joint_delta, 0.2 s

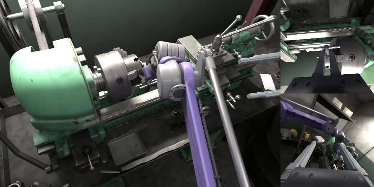R joints 36 -6 84 88 108 58, 379 -175 605, 31 95 -7, 88 -25 41, 80. L joints -21 28 73 -15 58 26, 631 -22 404, 45 1 -89, -2 100 0, 11. Torso joints 283. Camera 177 228 992, 55 -27 -79, -42 -91 2

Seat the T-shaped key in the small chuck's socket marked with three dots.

R500500500500501500500 L505506491512501483489
